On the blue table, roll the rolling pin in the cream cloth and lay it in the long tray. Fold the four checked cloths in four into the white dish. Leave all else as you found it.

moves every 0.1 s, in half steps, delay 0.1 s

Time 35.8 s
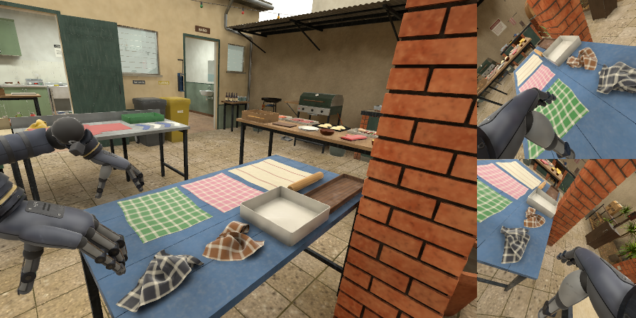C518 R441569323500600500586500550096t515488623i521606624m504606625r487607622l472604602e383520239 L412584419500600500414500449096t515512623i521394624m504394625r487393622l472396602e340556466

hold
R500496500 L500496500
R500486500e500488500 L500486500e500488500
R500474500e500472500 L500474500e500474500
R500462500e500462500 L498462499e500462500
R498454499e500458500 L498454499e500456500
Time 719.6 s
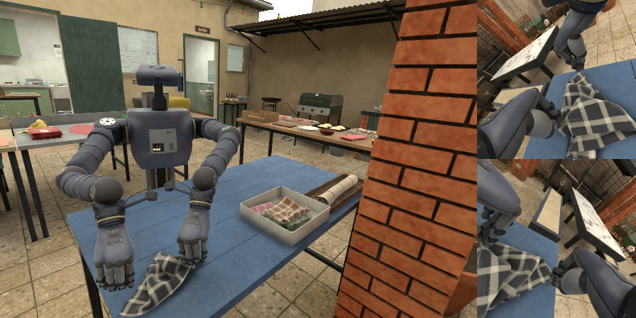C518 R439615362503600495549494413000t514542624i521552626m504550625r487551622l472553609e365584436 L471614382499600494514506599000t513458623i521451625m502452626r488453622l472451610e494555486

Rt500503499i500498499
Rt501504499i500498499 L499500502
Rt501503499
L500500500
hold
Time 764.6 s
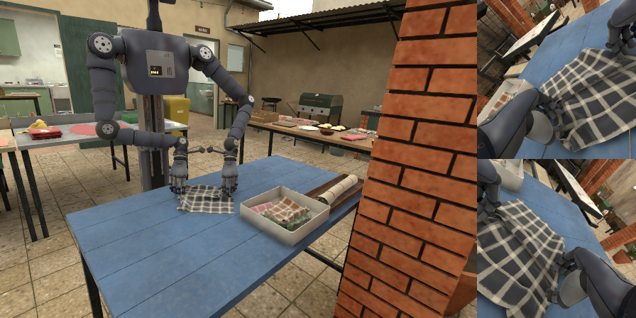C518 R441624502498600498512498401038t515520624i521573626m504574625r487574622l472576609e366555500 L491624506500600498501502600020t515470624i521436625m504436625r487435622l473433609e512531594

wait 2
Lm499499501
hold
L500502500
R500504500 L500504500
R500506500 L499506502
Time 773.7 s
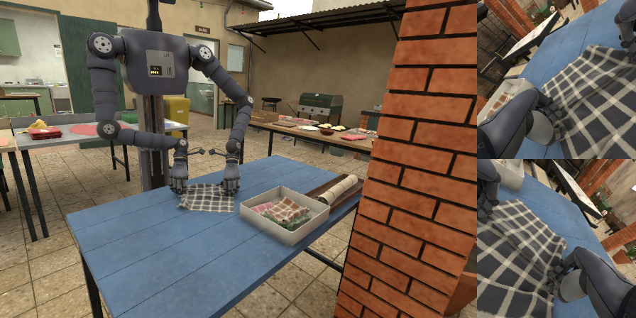C518 R441625503499600497512497401004t515532625i521551626m504554626r487551622l473556609e366555501 L493625505500600496502504600012t514472625i521443626m504447626r487443622l473440609e512531593

Rm500494499r500495500l500495500 Lt501493500i500506500m500506500r500505500l500505500
Rt500504499i499498499m500499499l500495500 Lt501493500i500506500m500505500r500505500l500505500
Rt502519494i498490496m500496498 Lt501492500i500506499r500506500l500505500
Rt504533486i498482492m501493496 L502506501t501490499i500505498r500505500l500505500
R499508497t506541478i498477488m501489494 Lt501490499l500505500
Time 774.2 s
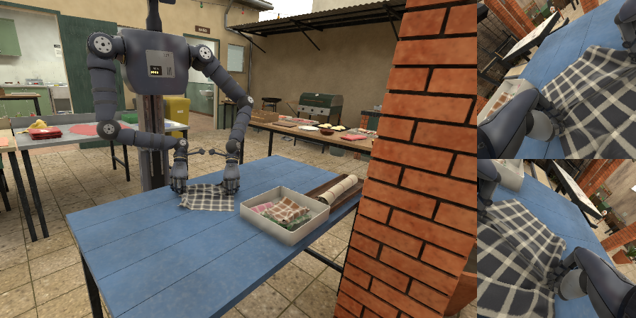C518 R441625502500600496512496401000t515538624i520550625m504549625r487547622l472549609e366555501 L493625505500600496502504600000t514466626i521452625m504451626r487452622l473448609e512531593

Ri498476488 Lt501487496i499504498m500504498
R496508498 L500506500t503473489i498512495m501508496
Lt505460479i497520490m501512493
R496506498i497477488m501489494 Lt507457476i498523488m502513492
Li499523488
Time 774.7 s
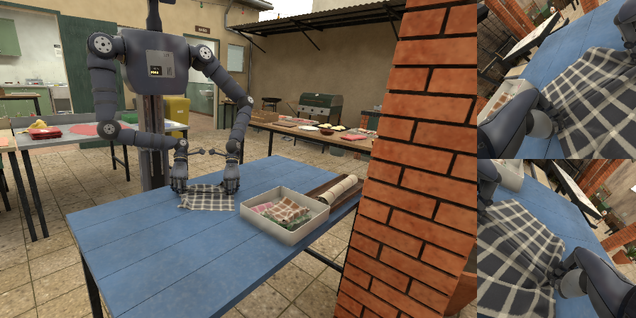C518 R441625502500600496512496401000t515541623i521548625m504549625r487546622l472549609e366555501 L493625504500600496502504600000t514462625i521452625m506451626r487453622l473451609e512531593

hold
Lt507468480
Lt508470482i497518490
Li497519490m503511494
hold
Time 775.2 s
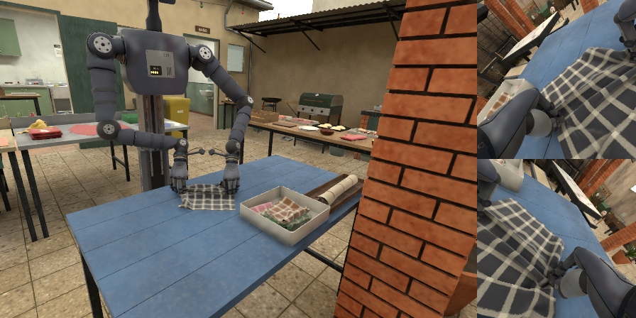C518 R441625503499600496512496401000t516541623i522548625m507550626r487546622l472549609e366555501 L493625505500600496502504600000t512451621i521455624m502453625r487453622l473451609e512531593

Lt507470482
Lm502512494
Li497519489
R499506497 Lt507470481
hold
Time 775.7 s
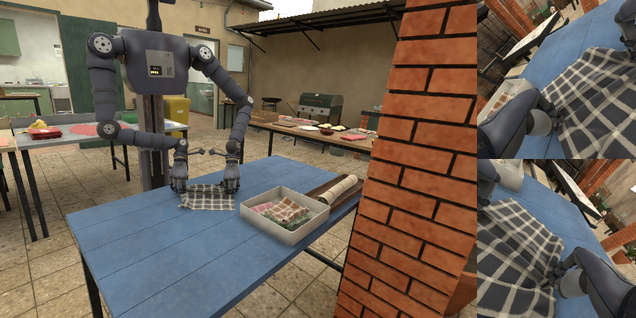C518 R441625503499600496512496401000t516541623i522548625m507551626r487546622l472549609e366555501 L493625505500600496502504600000t513451622i521455624m504452625r487453622l473451609e512531593

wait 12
L500498500
L500494500
L500486500
L500476500
R498508499 L501478498
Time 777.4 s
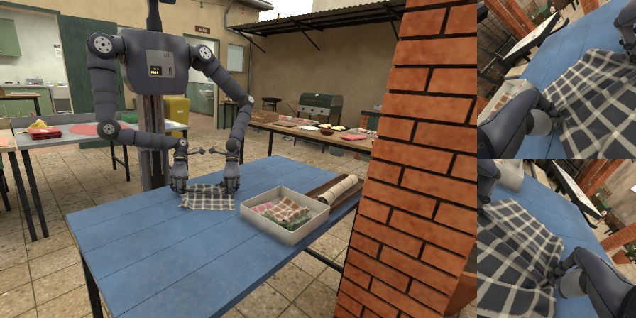C518 R441625502499600496512496401000t516541623i522548625m507551626r487546622l472549609e366555501 L493621505500600496502504600000t513451622i521455624m504452626r487453622l473451609e513530594

L501488498
hold
L500498500t502501501i500498501m500499499r500496500l500497500
Lt501502500i501497501l500496500
Lt501503500i501498501m500499499
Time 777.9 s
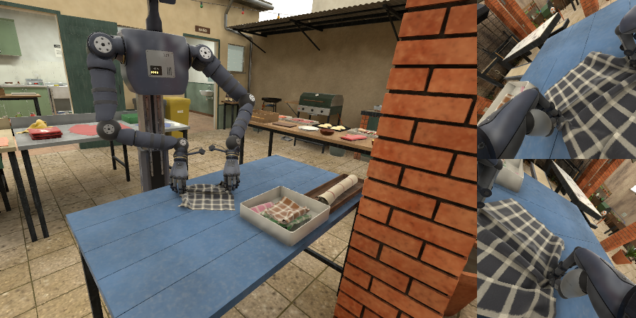C518 R441625503499600496512496401000t516541623i522548625m507551626r487546622l472549609e366555501 L493620505500600496502504600000t513452622i522452625m503450625r487449622l473448609e514529595

Lt501504500i501498500m500499500
L501502498t500501499i501499500m499500500
Lt500504501i501498501m499499501
Lt500508501i502492502m499494501r500496500l499496500
L500498500t499518502i502482504m499485502r500492500l499492500
L502498501500498500500t499526502i503476503m498477503r500481501l499484500
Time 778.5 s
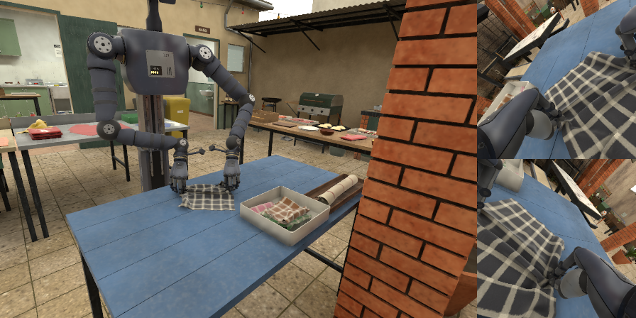C518 R441625503499600496512496401000t516541623i522548625m507551626r487546622l472549609e366555501 L493620505500600496502504600008t512465622i524444627m502440627r487443622l472441609e514529595

L502498501t500521501i501478501m500481500r501486500l500483500
L499498502497498501500t501511501i499486500m501490499r501491499
L501498503496496500500i498494498r500494499l501493500
L501502503498496499500t502500500m501500499
L500506500t501499500i499500498
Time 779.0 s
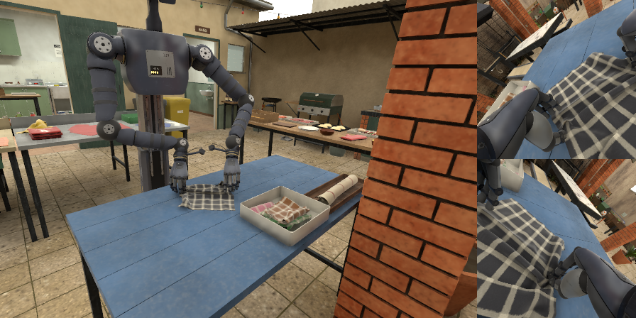C518 R441625503499600496512496401000t516541623i522548625m507551626r487546622l472549609e366555501 L493620506500600494499506600038t513480623i523427626m503427626r488427621l473425610e513530597

L501510498t501499500
L501512498t501500501i499500500m501500500
L500514500
L500514500t501499501i499501500m501501500
L500512500
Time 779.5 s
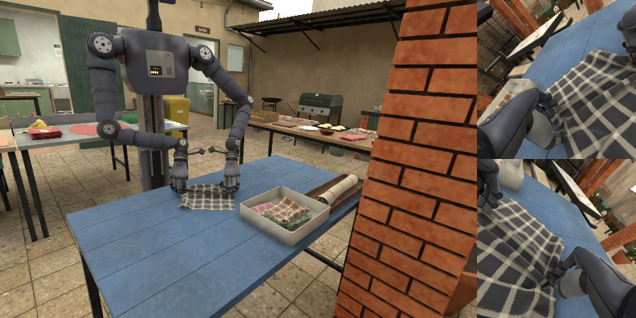C518 R441625503499600496512496401000t516541623i522548625m507551626r487546622l472549609e366555501 L493623505500600495499505600037t514479624i522427626m504427626r487427621l473425610e511531596

L501510498
L501508498
hold
L500502500
hold
hold
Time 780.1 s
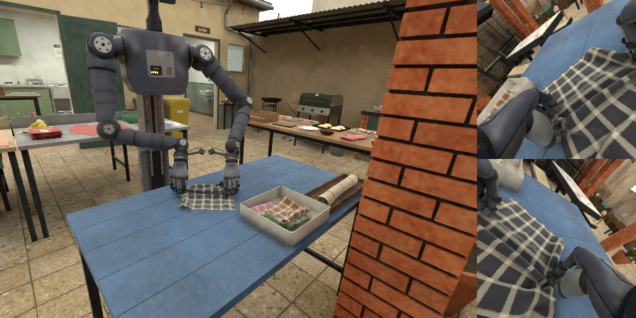C518 R441625503499600496512496401000t516541623i522548625m507551626r487546622l472549609e366555501 L493624506500600494499506600036t515479625i521427626m504428626r487427621l473425610e511532596

hold
L501504498
L501506498
L500506500
L500508500
Lt501500500
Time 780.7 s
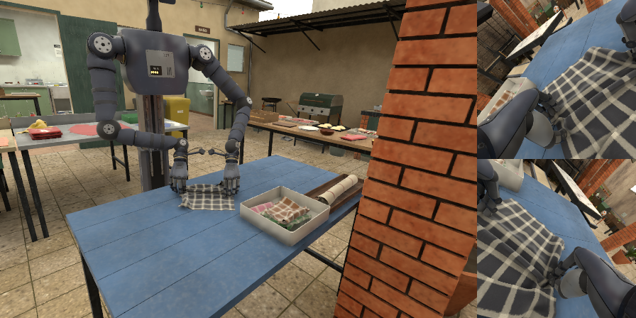C518 R441625503499600496512496401000t516541623i522548625m507551626r487546622l472549609e366555501 L493625505500600494499506600037t514479624i521427626m504428626r487427621l473425610e510533596

L502506501
hold
hold
L500504500
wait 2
Lt501495500i500506500m500506500r500505500l500503500
hold
L500506500i500506500m500506500r500505500l500503500
Lt500495500i500506500m500506500r500505500l500504500
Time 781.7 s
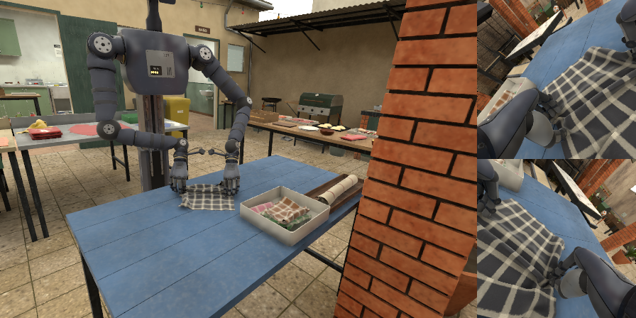C518 R441625503499600496512496401000t516541623i522548625m507551626r487546622l472549609e366555501 L493625505500600495499505600028t515476624i521432626m504433626r487431621l473427610e510533596

Li500506500m500506500r500505500
Lt500495500i500507500m500506500r500505500l500504500
L503504499t500495500i500507500m500506500r500505500l500505500
Lt500495500i500507500m500506500r500505500l499505500
Lt500495500i499507500m500506500r500505500l500506500
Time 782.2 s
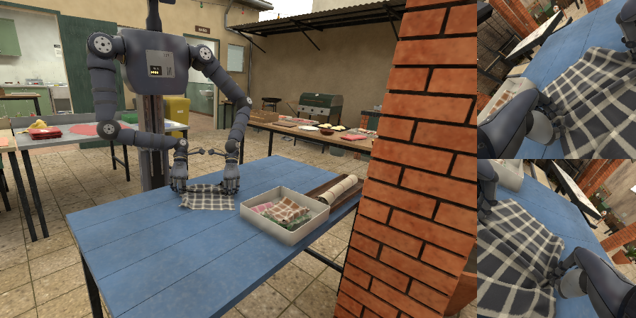C518 R441625503499600496512496401000t516541623i522548625m507551626r487546622l472549609e366555501 L493625505500600495499505600013t515470625i522442626m504442626r487439621l473434610e510533596

L500506500t500495500i499507499m500506499r500505500l500506500
Lt500494500i500508498m500506499r500505500l500506499
Lt501494500m500506500r500505500l500506499
L502504501t501493500m500505500r500505500l500506500
Lt501492498i499503499m500502499r500507500l500509500
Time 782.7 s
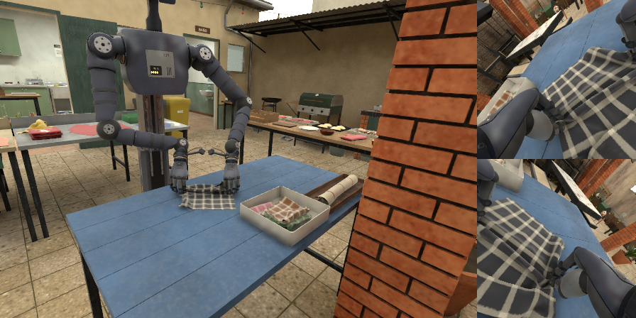C518 R441625503499600496512496401000t516541623i522548625m507551626r487546622l472549609e366555501 L493625505500600495499505600000t514466625i522451625m504451626r487447622l473443609e510533596

L503506499t503476491i498512495m501507496
Lt505462481i497521490m501511493
Lt507457477i497524488m501513493
hold
hold
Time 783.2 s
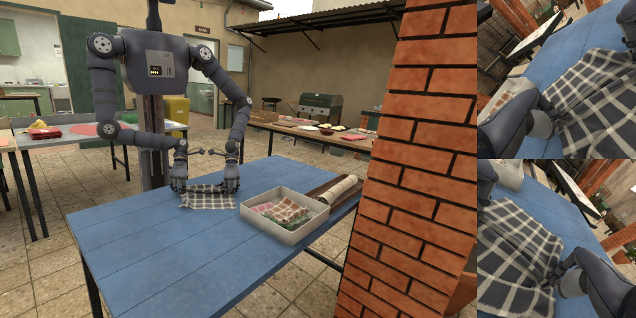C518 R441625503499600496512496401000t516541623i522548625m507551626r487546622l472549609e366555501 L493625505500600494499506600000t514463625i521451625m504451626r487453622l473451609e510533596

Lt506458476
L502506501t506457476i496524487m502513493
hold
hold
hold
Lt507457476
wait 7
R499502497 L502500501
R499496497 L502494501
R499484497 L503482499
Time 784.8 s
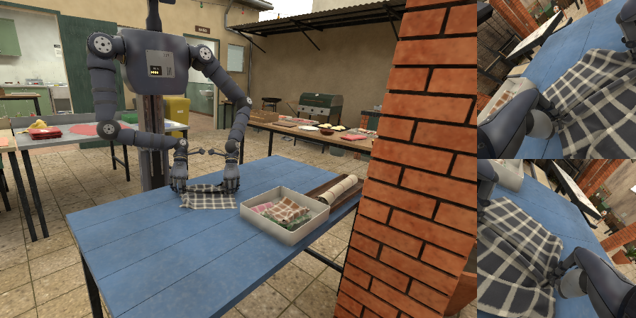C518 R441625502499600496512496401000t516541623i522548625m507551626r487546622l472549609e366555501 L493625505500600495499505600000t514463625i522450625m502452626r487453622l473451609e510532596

R500472500 L501468498
R500458500 L500456500
R498448499 L499448502498498499500
R500444496 L499446497
R500444494498500499500e500494480 L500446496
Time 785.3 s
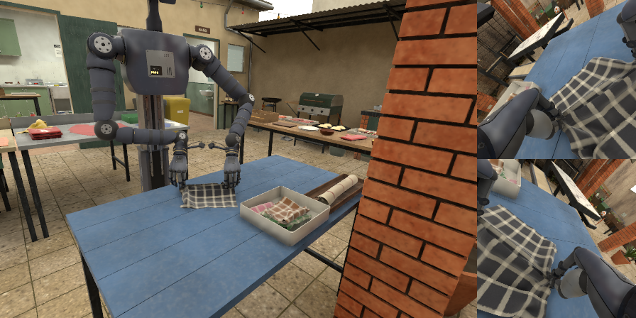C518 R441614502499600496512496401000t516541623i522548625m508551626r487546622l472549609e364555498 L493614505501600494498506600000t514463625i522450625m502452626r487453622l473451609e514527599

R500444489 L501444492499500502500
R500446485497498501500 L502446490497498501500
R501448483 L503448488
R501450483 L502448486
R500450478498500499500 L500448478
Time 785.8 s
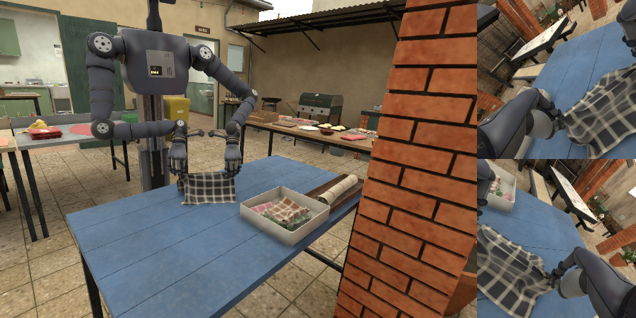C518 R441599499499600495513495401000t516541623i522548625m508551626r487546622l472549609e364553493 L494599503500600492497508600000t514463625i522450625m502452626r487453622l473451609e519521600

R501450472e505490474 L501450472498500499500
R501452466e504488469 L501452466
R501454461e504488471 L503454462
R499460461497500501500e501488472 L503458458
R500466459 L501464457497500501500
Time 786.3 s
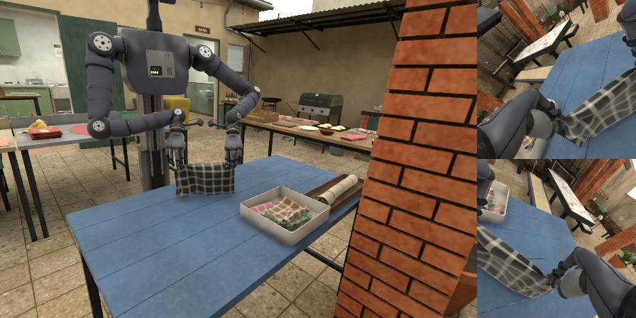C518 R441585490500600494513494401000t516541623i522548625m508551626r487546622l472549609e365550486 L494585494501600492497508600000t514463625i522450625m502452626r487453622l473451609e522518594

R503472458 L503472458
R503478456 L503478456e506496461
R502482453498500499500 L502482453
R502484449 L502484449498500499500
R502486449 L503486447
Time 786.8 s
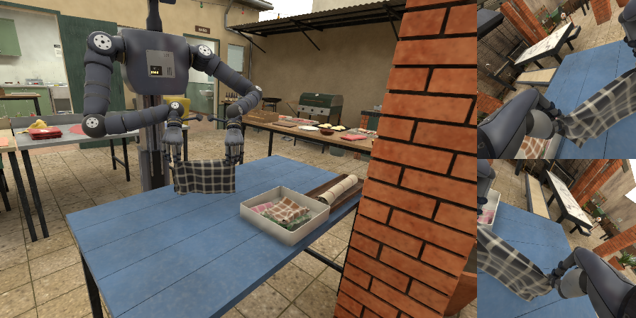C518 R442579477499600492513492401000t516541623i522548625m508551626r487546622l472549609e363547479 L495579481500600491497509600000t514463625i522450625m502452626r487453622l473451609e522519583

R503486447 L505486448
R504488443498500499500e494482469 L504488445498500499500
R503492442e493480471 L504490443
R502494449 L502494449
R502496460 L502496460
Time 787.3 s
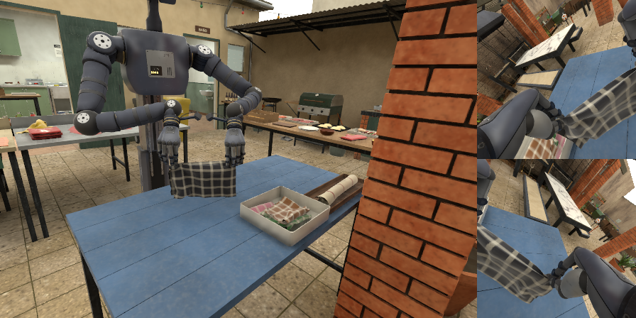C518 R443576462500600492513492401000t516541623i522548625m508551626r487546622l472549609e361542472 L496575466501599489497511599000t514463625i522450625m502452626r487453622l473451609e520519570

R500498474 L500500474
R501500487 L502498486
R502500494 L502498494498500499500
hold
hold
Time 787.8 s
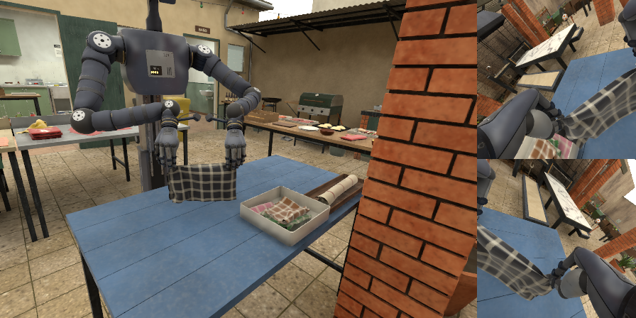C518 R443575457500600492513492401000t516541623i522548625m508551626r487546622l472549609e361541471 L496575460501599489497511599000t514463625i522450625m502452626r487453622l473451609e519520566

hold
R497500501
hold
hold
hold
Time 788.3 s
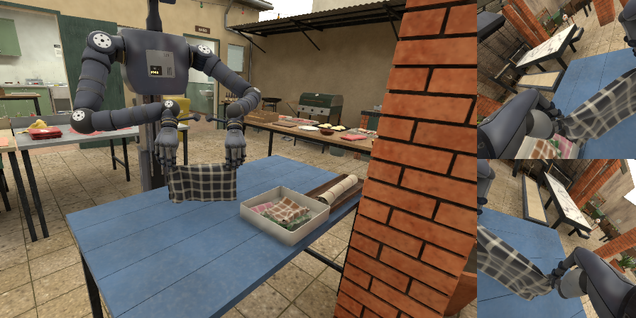C518 R443575457500600491513492401000t516541623i522548625m508551626r487546622l472549609e361541471 L496575460501599489497511599000t514463625i522450625m502452626r487453622l473451609e519520566

hold
hold
hold
hold
hold
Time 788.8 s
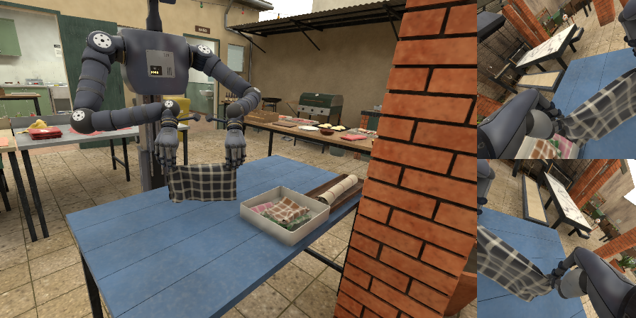C518 R443575457500600492513492401000t516541623i522548625m508551626r487546622l472549609e361541471 L496575460501599489497511599000t514463625i522450625m502452626r487453622l473451609e519520566

hold
hold
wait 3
R500504500 L500506500
R500510500 L498512499
R499520502 L497522501
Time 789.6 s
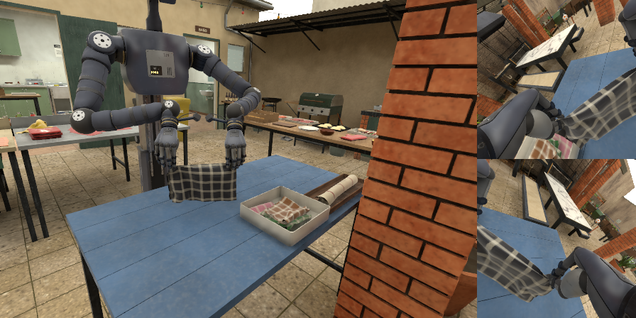C518 R443576457500600491513492401000t516541623i522548625m508551626r487546622l472549609e361542471 L496576460501599489497511599000t514463625i522450625m502452626r487453622l473451609e519520566

R498528504 L499528502500502500500
R498532510 L498534510
R496532520 L497534518
R495530537e500512515 L496532535
R496526550e505514519 L496526550502500501500
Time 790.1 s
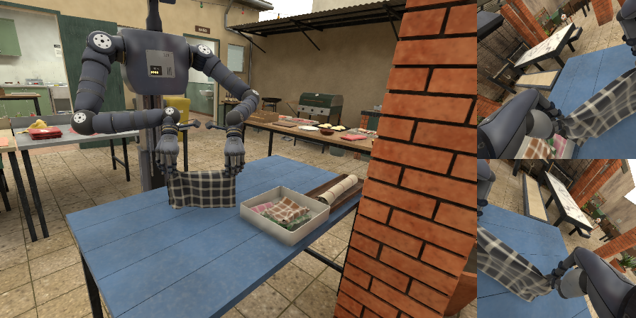C518 R442584460500600492513492401000t516541623i522548625m508551626r487546622l472549609e360544475 L495584463501599489498511599000t514463625i522450625m502452626r487453622l473451609e517524570

R497524553500502500500e504516526 L498524556
R497522553e504514528 L497522553
R496520550502500501500e504514526 L496520550
R494520550e502514525 L495518548
R495520548e502514525 L495518548502500501500
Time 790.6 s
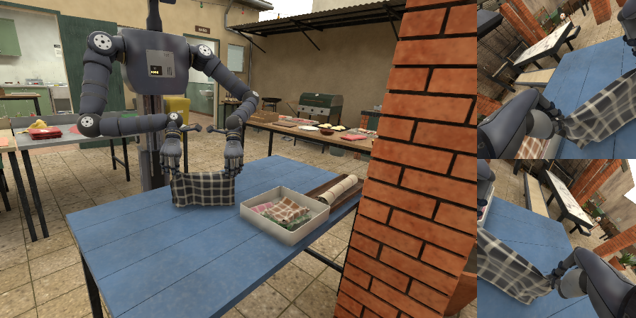C518 R441591474499600492512492401000t516541623i522548625m508551626r487546622l472549609e361548482 L494591478500599490498510599000t514463625i522450625m502452626r487453622l473451609e518525582

R497520549e504514526 L497520549
R498522547502500501500e504512526 L497524549
R496526546e502512527 L496526546
R497528544e502512527 L497528544502500501500
R497530544e502510527 L497532542503500499500
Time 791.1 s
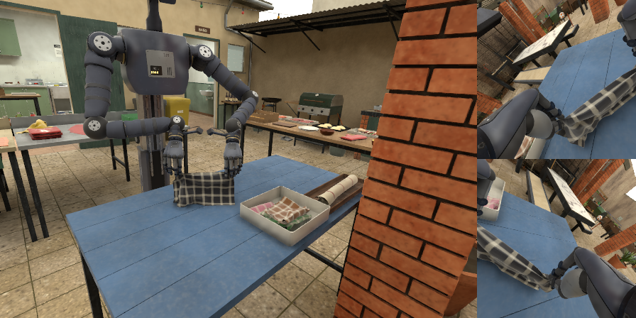C518 R441597487499600493512493401000t516541623i522548625m508551626r487546622l472549609e362552489 L493597491500600490498510600000t514463625i522450625m502452626r487453622l473451609e517525593

R497532542e502510527 L495532542
R495534542502500501500e502510527 L497532542
R496534540e502510527 L497534542
R496534540e502508527 L496534540502500501500
R496534540e502508525 L496536540
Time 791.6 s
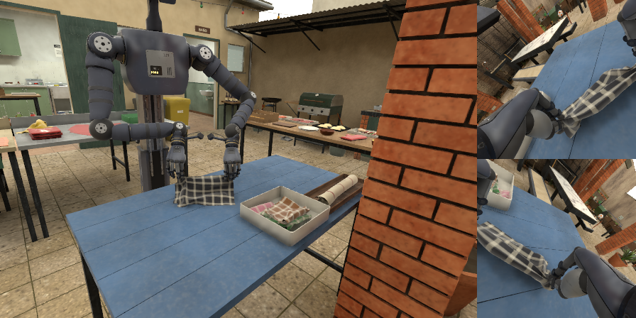C518 R440607500499600494513494401000t516541623i522548625m508551626r487546622l472549609e363554497 L492607504500600492498508600000t514463625i522450625m502452626r487453622l473451609e515526601

R497534538501500498500 L499536539
R497536538 L497536538
R498536540 L497534538
R495534542502500501500 L496536540
R497532538 L496534540
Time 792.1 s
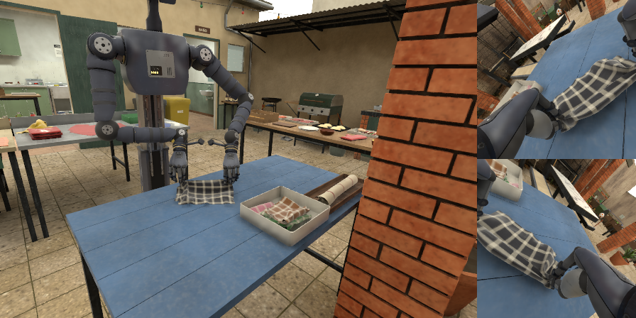C518 R439616510499600494512494401000t516541623i522548625m508551626r487546622l472549609e364557505 L492616513500600492498508600000t514463625i522450625m502452626r487453622l473451609e511528608

R498528532 L497528533
R498522525 L498522525
R499514519 L497516516
R498508510 L501508509
R498504504 L500504504
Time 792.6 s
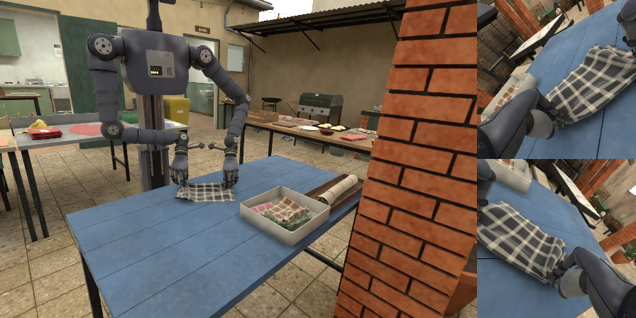C518 R439622518499600495512495401000t516541623i522548625m508551626r487546622l472549609e365557510 L491622521500600492498508600000t514463625i522450625m502452626r487453622l473451609e508530612

R500502500
hold
hold
R501496498 L501496498
R500490494 L500492494
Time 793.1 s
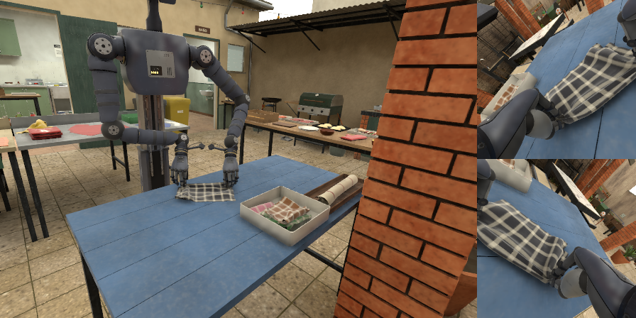C518 R439622518499600495512495401000t516541623i522548625m508551626r487546622l472549609e365557510 L491622521500600492498508600000t514463625i522450625m502452626r487453622l473451609e508530612

R501484487498500499500 L502484490
R501478483e500496480 L502476486
R501470477498500499500 L503470477498500499500
R501464472497500501500 L504464471
R502462468 L502462470
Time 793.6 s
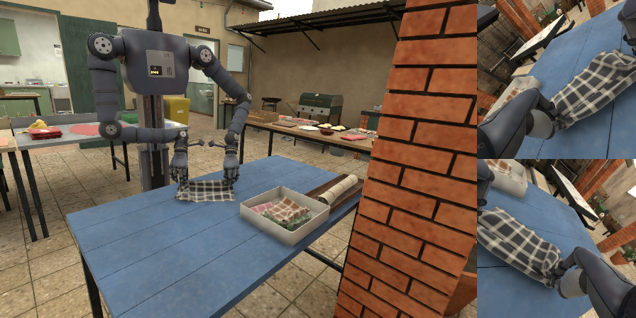C518 R439614511499600493513493401000t516541623i522548625m508551626r487546622l472549609e365556505 L492614515501600491498509600000t514463625i522450625m502452626r487453622l473451609e511527610

R502464468 L502462468498500499500e521486481
R502464468 L503462467
R504464465 L504464465
R502466464 L502466464
R502468464 L500468463
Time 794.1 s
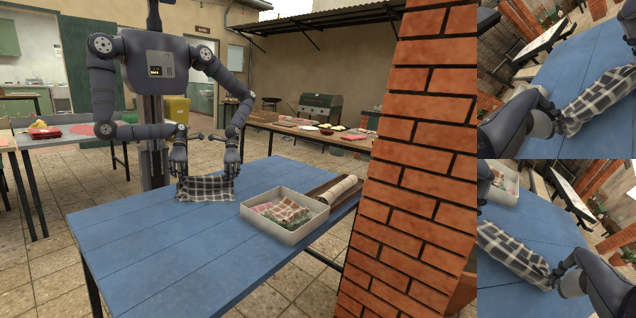C518 R440605503499600493513493401000t516541623i522548625m508551626r487546622l472549609e363555499 L493606507501600491498509600000t514463625i522450625m502452626r487453622l473451609e515524604

R501472468e498490473 L501472468
R499480476e499492476 L502478475
R502486486 L503486484
R501492492 L501492492
R500496496 L500496496
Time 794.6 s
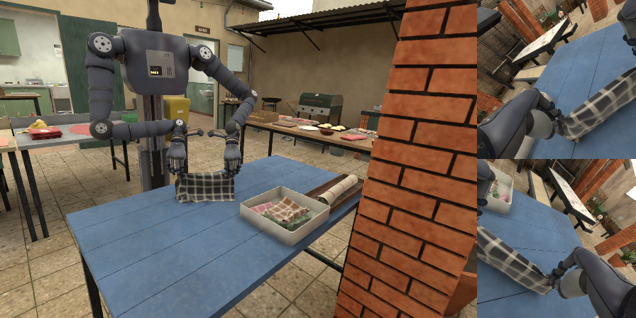C518 R440600497499600493513493401000t516541623i522548625m508551626r487546622l472549609e363554494 L493600501501600491498509600000t514463625i522450625m502452626r487453622l473451609e517524599

hold
hold
hold
R501496498 L501494498
R500490496 L502488496
R499478491498500499500 L501478492
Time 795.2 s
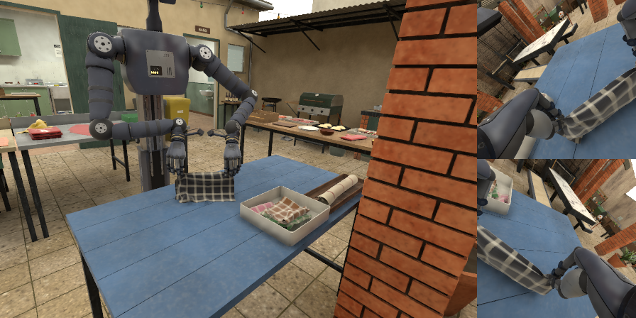C518 R440598496499600493513493401000t516541623i522548625m508551626r487546622l472549609e363553493 L493598500501600490497510600000t514463625i522450625m502452626r487453622l473451609e518523599

R499470487 L499468487
R500462478 L500460478497500501500
R502458470497500501500 L502456470
R503460467 L504460465498500499500
R503466462498500499500 L504466460498500499500
